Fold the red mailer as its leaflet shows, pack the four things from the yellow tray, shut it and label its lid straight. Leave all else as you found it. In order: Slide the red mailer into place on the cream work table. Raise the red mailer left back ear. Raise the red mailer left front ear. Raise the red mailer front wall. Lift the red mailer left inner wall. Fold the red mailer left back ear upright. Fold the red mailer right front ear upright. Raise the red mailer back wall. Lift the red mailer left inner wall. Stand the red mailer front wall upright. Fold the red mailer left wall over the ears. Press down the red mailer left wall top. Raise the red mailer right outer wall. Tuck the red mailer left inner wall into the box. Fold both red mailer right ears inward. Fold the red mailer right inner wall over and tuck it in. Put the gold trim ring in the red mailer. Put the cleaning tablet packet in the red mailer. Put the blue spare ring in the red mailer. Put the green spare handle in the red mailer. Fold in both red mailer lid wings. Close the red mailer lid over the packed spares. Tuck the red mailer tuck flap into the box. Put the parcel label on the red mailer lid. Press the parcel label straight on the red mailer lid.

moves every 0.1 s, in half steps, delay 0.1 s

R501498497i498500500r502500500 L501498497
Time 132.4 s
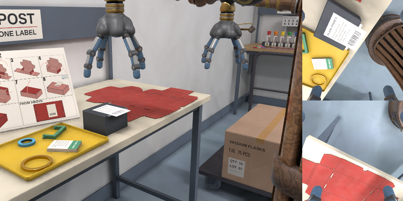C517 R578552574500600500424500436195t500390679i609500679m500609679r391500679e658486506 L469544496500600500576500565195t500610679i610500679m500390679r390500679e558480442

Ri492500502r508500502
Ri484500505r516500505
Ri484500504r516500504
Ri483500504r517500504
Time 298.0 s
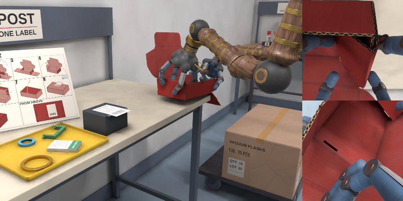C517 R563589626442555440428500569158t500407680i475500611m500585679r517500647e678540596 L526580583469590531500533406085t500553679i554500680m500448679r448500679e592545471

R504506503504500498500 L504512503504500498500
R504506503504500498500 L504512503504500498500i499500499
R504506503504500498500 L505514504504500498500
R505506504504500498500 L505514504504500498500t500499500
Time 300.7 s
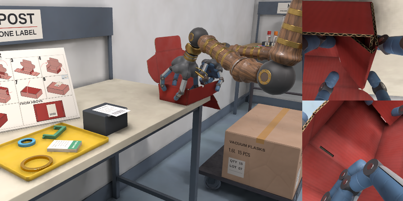C517 R562590627445557439426500567184t500396679i475500611m501600679r517500647e677539599 L528587586472589535502537407084t500552679i552500679m500448679r448500679e594545470

R490484485494494506500
R493490490496496502500 Li499501500
Rt500499500
Rt500496500 Lr500499500
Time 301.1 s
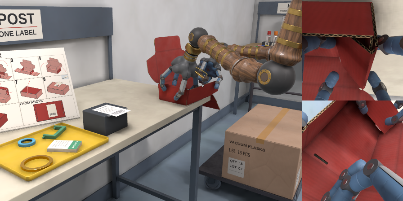C517 R560587625446553435423500564185t500395679i475500611m501600679r517500647e676538601 L528587586472589535502537407084t500552679i551500678m500448679r448501679e594545470

Rt500494499 Lt500501501
Rt500499500 L501498497499500498500t500504501i503501500m500497500r496499500
Rt500503501 L500498500494502494500t500510500i510501500m500491500r489499500
Rt500505501 L499498503488502491500t500513500i518501500m500486500r484499500
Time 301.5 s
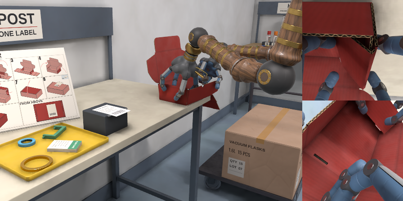C517 R560587625446553435423500564189t500391678i475500611m501600679r517500647e676538601 L528586586472589535502537407086t500553679i552500679m500447679r447500679e594545471

L500498504486500487500t500515500i524501500m500483500r483500500
L500496504486500487500i521501499r489500500
Rt500499499 L499496503486500487500i507500500
Rt500496499m499500499 L502496504486498487500i498499500
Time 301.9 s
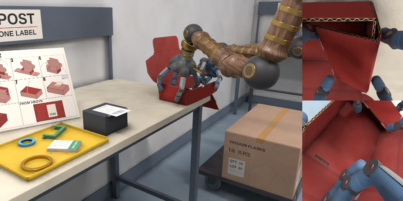C517 R560587625446553435423500564185t500395679i475500611m501600679r517500647e676538601 L528587587480594526504528404119t500570679i575501679m500431679r430500679e583542475

Rt500494498 L502496504484498488500i494499501
Rt500493498m498499499 L502498504484500488500
Rt500497499 L501498502485500490500i498500500
Rt500501501m500498500 L501498502488500491500
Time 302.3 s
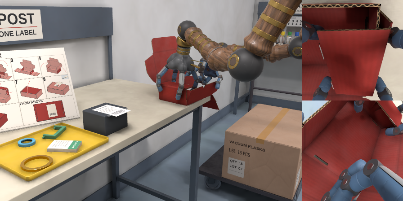C517 R560587625446553435423500564192t500389677i475500611m499600678r517500647e676538601 L528586588488598515507516402123t500571679i573500679m500428679r428500679e572537481

Rt500506503m502498501 L503498501489500492500r501500500
Rt500510504m503498502 L503498501489500492500e466476525
Rt500513504m504497503 L503498501491500491500
Rt500512503m504496503 L500498500493500492500
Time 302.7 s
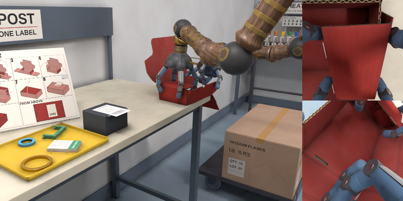C517 R560587625446553435423500564190t500391678i475500611m500601678r517500647e676538601 L529586589494600506508506401123t500571679i572500679m500428679r427500679e566533487

L500498496494500494500
L499496494r502499500
L493494488498500496500
L488494482498500496500
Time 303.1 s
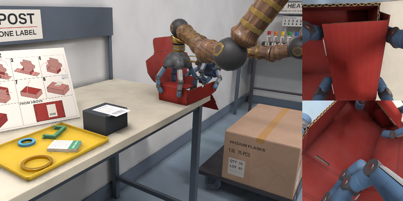C517 R560587625446553435423500564180t500401681i475500611m502600680r517500647e676538601 L529586588498600501509501400123t500571679i572500679m500428679r427501679e563531489

L483494477r502499500
L481494474
L481494474r501500500
L483494477r499500500
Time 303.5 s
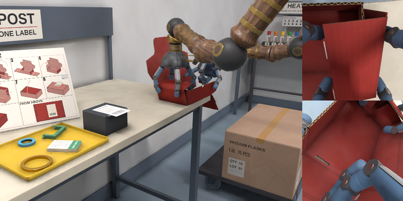C517 R560587625446553435423500564179t500401681i475500611m503600680r517500647e676538601 L525585584500600500509500400123t500571679i572500679m500428679r429500679e562531487

L490496485
hold
hold
hold
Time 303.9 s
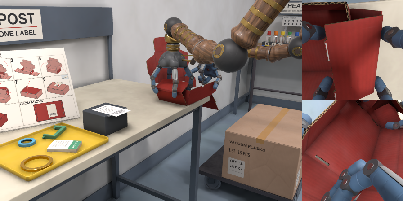C517 R560587625446553435423500564179t500401681i475500611m503600680r517500647e676538601 L523585581500600500509500400123t500571679i572500679m500428679r428500679e562531486

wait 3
L499496498
hold
L501498497
hold
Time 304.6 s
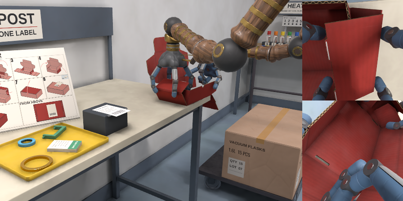C517 R560587625446553435423500564179t500401681i475500611m503600680r517500647e676538601 L523584582500600500509500400123t500571679i572500679m500428679r428500679e562531486

L500498496
R499498498 L498490488501496497500
R499498498501498502500 L497482479501494497500
R498498501501496502500 L498468480505494497500
R498498501 L500456487510498493500
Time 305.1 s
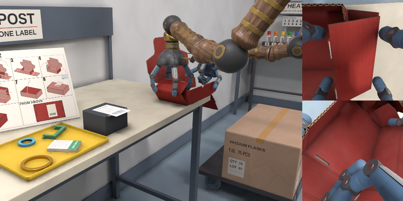C517 R560587625447553434422500563179t500401681i475500611m503600680r517500647e675538602 L522582579501600501512501401123t500571679i572500679m500428679r428500679e562531485

R498498501500498500500 L498442488514500488500
R498498501500498500500 L494436485519500485500
R498498501502496499500 L491454480523500480500
L487476475527500478500
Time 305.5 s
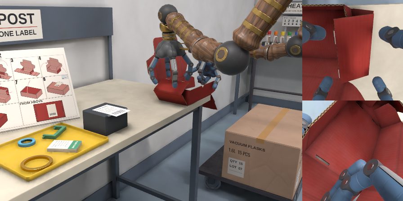C517 R559587626448553433421500562179t500401681i475500611m503600680r517500647e674537604 L522569577510599514513512402123t500571679i572500679m500428679r428500679e563532481

L486490474529500478500
R501498497 L483498473529500478500
L483502473529500478500
L486508474529500478500
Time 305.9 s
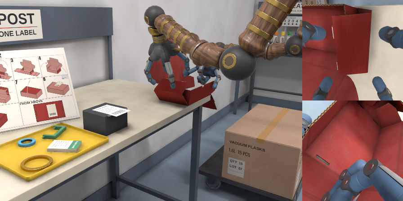C517 R559587626449554433421500561179t500401681i475500611m503600680r517500647e674536605 L519568573526590534516530406123t500571679i572500679m500428679r428500679e565535475

L485512476529500478500
L486516478529500478500
L487520480529500478500
L487524480527498478500
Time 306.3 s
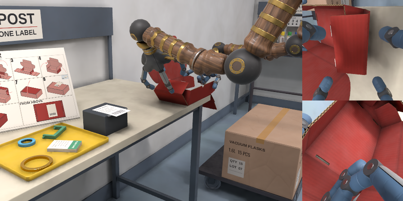C517 R559587626449554433421500561179t500401681i475500611m503600680r517500647e674536605 L516570569541575552523547414123t500571679i572500679m500428679r428500679e568537470

L489526479527498478500
L489524481526500481500
L493514488517500489500
hold
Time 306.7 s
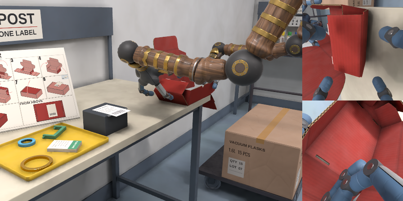C517 R559587626449554433421500561179t500401681i475500611m503600680r517500647e674536605 L513575565551557565531558425123t500571679i572500679m500428679r428500679e568538468

hold
L504498498500500500500
hold
hold
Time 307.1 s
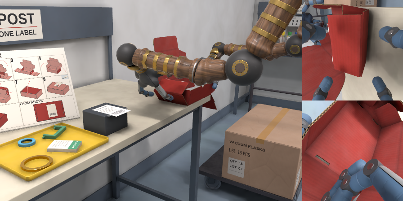C517 R559587626449554433421500561179t500401681i475500611m503600680r517500647e674536605 L513575565551556566532559426123t500571679i572500679m500428679r428500679e568538467

hold
Rt500484495m495501498
Rt500479492
Rt500476490 L502498499
Rt500483492m498500499
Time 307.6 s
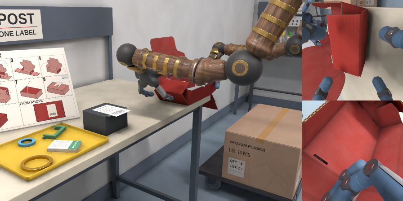C517 R559587626449554433421500561195t500384675i475500611m499601679r517500647e674536605 L513575565551556566532559426123t500571679i572500679m500428679r428500679e568538467

Rt500493497m498501499
Rt500499500m497503498
hold
hold
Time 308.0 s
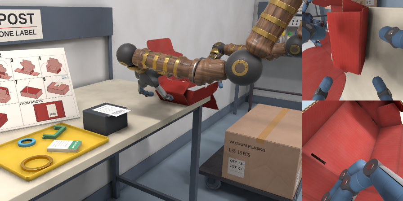C517 R559587626449554433421500561195t500372670i475500611m496604677r517500647e674536605 L513575565551556566532559425123t500571679i572500679m500428679r428500679e568538467

hold
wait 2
R502496499
Re501494511
hold
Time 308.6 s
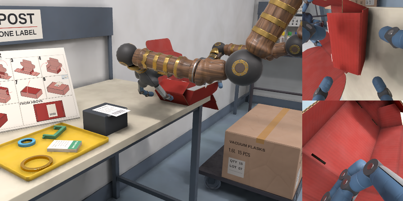C517 R559587626449554433421500561195t500373670i475500611m495606676r517500647e674536605 L513575565551556566532559425123t500571679i572500679m500428679r428500679e568538467

hold
hold
Lt500484500i487500500m500513500r513500500
Lt500487503i488500500r506500503
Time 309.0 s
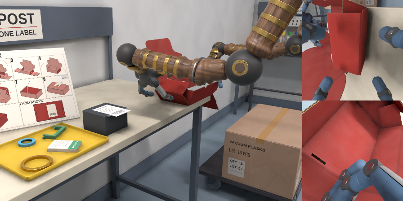C517 R559587626449554433421500561195t500373670i475500611m495606676r517500647e674536606 L513575565551556566532559425123t500571679i572500679m500428679r428500679e568537467

Lt500487503i488500500m500512500r506500503
Lt500486502i489500500m500511500r515500498
Lt500483499r516500498
Lt500481498r516500497
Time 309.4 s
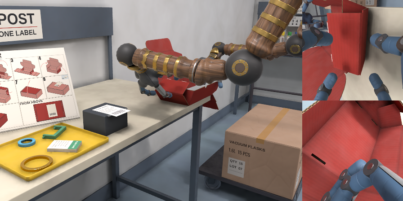C517 R559587626449554433421500561195t500373670i475500611m495606676r517500647e674536606 L513575565551556566532559425087t500551682i556500679m500444679r443500680e568537467

Lt500482497r515500496
Lr515500496
Lr515500495
Lr514500494
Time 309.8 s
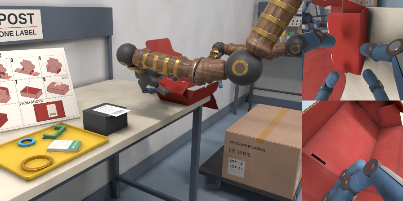C517 R559587626449554433421500561195t500373670i475500611m495606676r517500647e674536606 L513575565551556566532559425063t500530679i553500679m500448679r461500676e568537467

Lr514500494
Lr513500493
Rt500523509m505487503 Lr513500493
Rt500529511m508484504 Lr513500492
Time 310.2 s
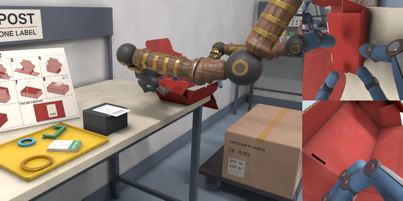C517 R559587626449554433421500561195t500373670i475500611m495606676r517500647e674536606 L513575565551556566532559425062t500529679i553500679m500448679r478500668e568537467

Rt500523509m507484504 Lr512500492
Rt500509503m504487503 Lr512500491
R502500499501500502500t500501500m501489502 Lr511500491
Rm500491501 Lr511500490
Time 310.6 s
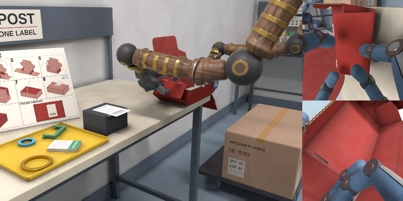C517 R559587626449554433421501561178t500397680i475500611m502595679r517500647e674535606 L513575565551556566532559425062t500529679i553500679m500448679r492500658e568537467

Rm499492501 Lr510500490
Lr509500490
Lr509500489
Lr508500489
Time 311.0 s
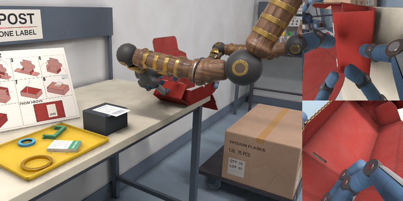C517 R559587626449554433421500561178t500395679i475500611m501593679r517500647e674536606 L513575565551556566532559425062t500530679i553500679m500448679r504500646e568537467

Lr508500489
Lr507500489
Lr507500488
Rt500514501m499494500 Lr506500489
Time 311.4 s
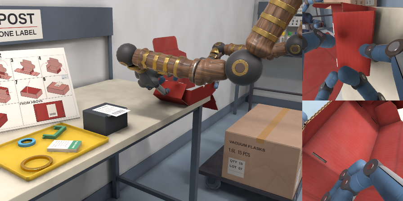C517 R559587626449554433421500561178t500395679i475500611m501593679r517500647e674536606 L513575565551556566532559425062t500530679i553500679m500448679r514500632e568537467

Rm498494500 Lr506500491
Rm498493500 Lr506500492
Rt500506500m498491501 Lr505500492
Rm499488501 Lr505500492
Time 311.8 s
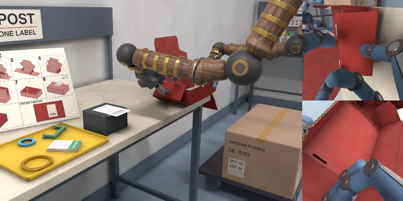C517 R559587626449554433421500561168t500405679i475500611m500593679r517500647e674536606 L513575565551556566532559425062t500530679i553500679m500448679r521500621e568537467

Rm499486501 Lr504500494
hold
R503498496
hold
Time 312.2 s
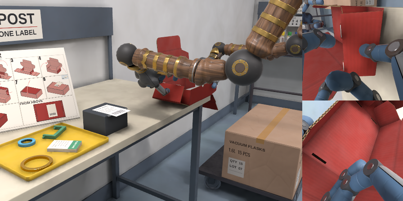C517 R559587627448554433421500561163t500406679i475500611m499589679r517500647e674536606 L513575565551556566532559425062t500529679i553500679m500448679r526500614e568537467

hold
hold
Rt500502503m500501502
Rt500508505m500498503
Rt500511505m500496503
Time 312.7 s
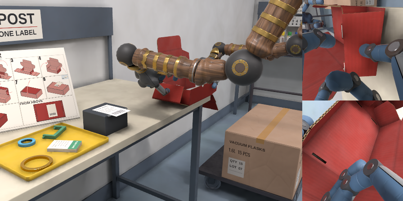C517 R559587626448554433421500561166t500405680i475500611m499591680r517500647e674536605 L513575565551556566532559425062t500529679i553500679m500448679r526500614e568537467

Rt500510505m499495503
Rt500502503m498496503
Rt500492500m497497503
hold
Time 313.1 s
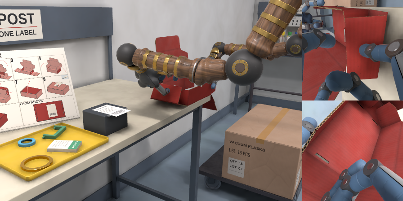C517 R560587626449554433421500561167t500408684i475500611m500595682r517500647e674536606 L513575565551556566532559425062t500529679i553500679m500448679r526500614e568537467

Rt500477492m500511497
Rt500475490m501516495
Rt500476489m502516495
Rt500479489m502514495
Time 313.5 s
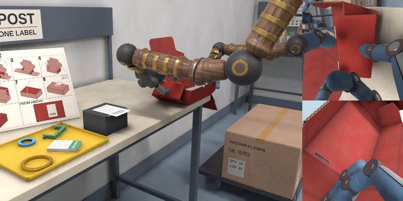C517 R559587626449554433421500561195t500382675i475500611m499608679r517500647e674536606 L513575565551556566532559425062t500529679i553500679m500448679r526500614e568537467

Rt500488494m501509497
Rt500498500m500502500
hold
hold
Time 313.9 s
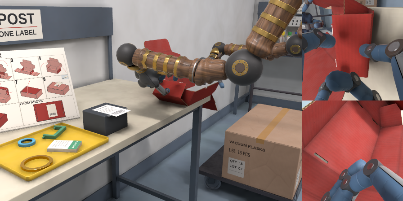C517 R559587626449554433421500561195t500367668i475500611m500619675r517500647e674536606 L513575565551556566532559425062t500529679i553500679m500448679r526500614e568537467

hold
hold
L500520491510498493500
L500542484520496487500
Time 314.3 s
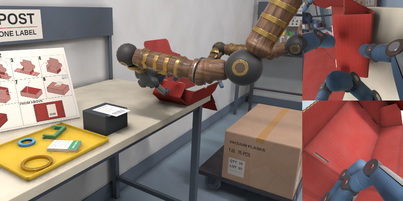C517 R560587626449554433420500561195t500368669i475500611m500619675r517500647e674536606 L513575565551555566532559426062t500529679i553500679m500448679r526500614e568537467

Rt500501501 L503550489520496487500
L506544499515498490500
L508536507511500492500
L510528510510500493500
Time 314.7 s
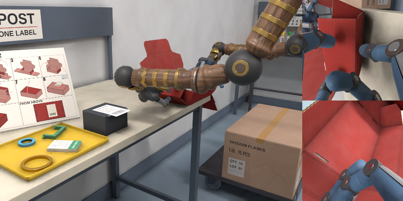C517 R559587626449554433421500561195t500368669i475500611m500618675r517500647e674536606 L514585564555540573540565435062t500529679i553500679m500448679r526500614e568537467

L512510514
L515494515
L516484516494500506500
L515480515487500509500m500501500
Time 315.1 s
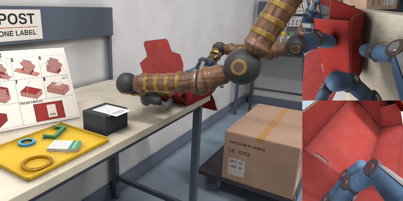C517 R559587626449554433421500561195t500368669i475500611m500618675r517500647e674536606 L516587567556537574541566437062t500529679i553500679m500447679r526500614e568537469

L513478516483500511500e511504494
L514480517483500514500
L514482517483500514500
L516484516483500514500
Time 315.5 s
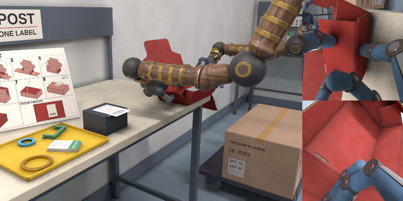C517 R560587626449554433421500561195t500368669i475500611m500618675r517500647e674536606 L519583571551551569535561429062t500530679i553500679m500448679r526500614e571539468

L516488516483500511500t500500499
L515490515487500509500
L509494509492500507500m500499500
hold
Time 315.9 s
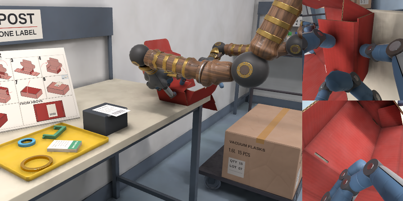C517 R560587626449554433421500561195t500368669i475500611m500618676r517500647e674536606 L522581574547563562530555422062t500530678i553500679m500448679r526500614e573539469

hold
Lt500500501i499500500
hold
Lt500499502i498500500
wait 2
L503500501t500500499
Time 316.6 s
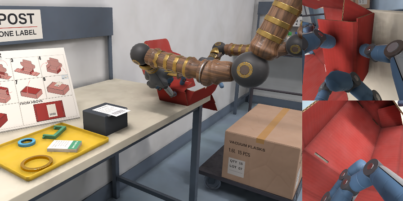C517 R560587626449554433421500561195t500368669i475500611m500618676r517500647e674536606 L522581574546563562530555422062t500529680i552500679m500447679r526500614e574540469

Lt500501498i500501500
Lt500501497
Lt500501497i501501500
Rt500505503m500495502 Lt500501499
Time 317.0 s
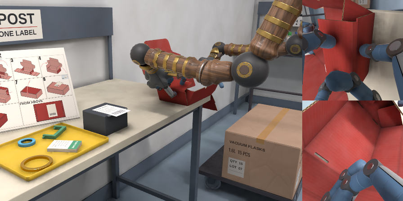C517 R560587626449554433421500561195t500368669i475500611m500618676r517500647e674536606 L522581575547563562530555422063t500530678i552500679m500447679r526500614e573540469

Rt500504502 Lt500500501i502501500
Rm500495502 Lt500500502
Li502501500
Rt500502501m500496501 Lm500501500
hold
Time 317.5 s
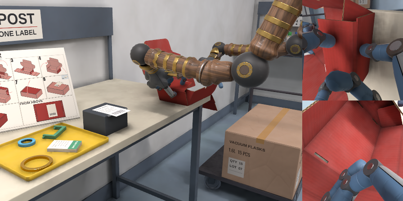C517 R559587626449554433421500561195t500371670i475500611m500616676r517500647e674536606 L522581575546563562530555422063t500530679i553501679m500447679r526500614e574540469

Rt499503501 Li499500500
Lt500499501
Lt500498501
Li498499500
Lt500498499i497498500m499501499
hold
Lt500500498i497499500
Rt500521508m500492503 Li498500500m499500500
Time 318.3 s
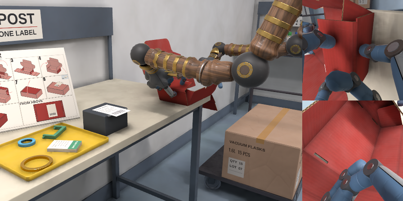C517 R559587626448554433421500561195t500373671i475500611m500615676r517500647e674536606 L522581575546563562530555422061t500529679i552499679m500448678r526500614e574540469

Rm500490503 Lt500501498i499501500
Rt500517506m500490503 Lt500502500i500502501m501499501
Rt500504502m501489504 Li501503500
Rt500499500m501492503 Lt500500502i503504500
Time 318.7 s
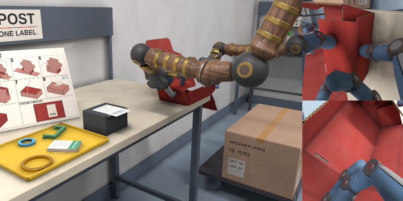C517 R560587626449554433421500561195t500391678i475500611m500609678r517500647e674536606 L522581575546563562530555422062t500530677i551499679m499448678r526500614e574540469

Li504504499
Rt500501500m501497501 Lt500498501i504502500
Lt500497500i502499500
Li499497500
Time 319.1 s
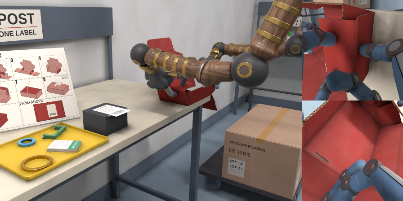C517 R559587627448554433421500561195t500389678i475500611m501606679r517500647e674536606 L522581575546563562530555422063t500530679i554503679m500447679r526500614e574540469

R501498497 Lt500498499i498497500
hold
Lt500500498i498499500
Lt500501498i499500500
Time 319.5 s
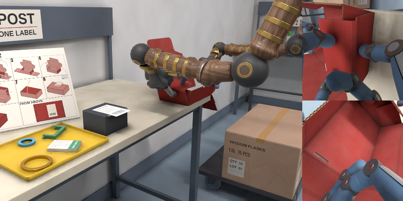C517 R559587626448554433421500561195t500390677i475500611m502606679r517500647e674536606 L522581575546563562530555422062t500529679i553500679m500447679r526500614e574540469

Rt500516502m498495501 Lt500502499
Lt500502500
Rm498494501 Lt500501502
Rt500503500m501493501 Lt500499502
Lt500498502
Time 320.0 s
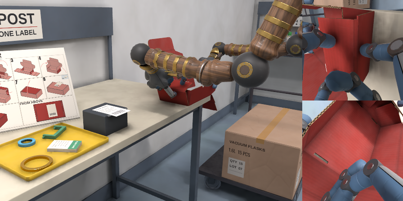C517 R559587626448554433421500561182t500403679i475500611m500604679r517500647e674536606 L522581575546563562530555422064t500531678i553500679m500447679r526500614e574540469

Lt500496501
Lt500496500
Lt500497499
Lt500499497
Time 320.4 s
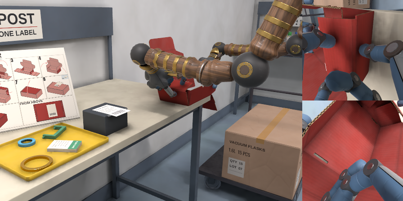C517 R559587626448554433421500561180t500402679i475500611m501602679r517500647e674536606 L522581575546563562530555422061t500528680i553500679m500447679r526500614e574540469

Lt500501496
Lt500504497
Lt500505498
Lt500505501
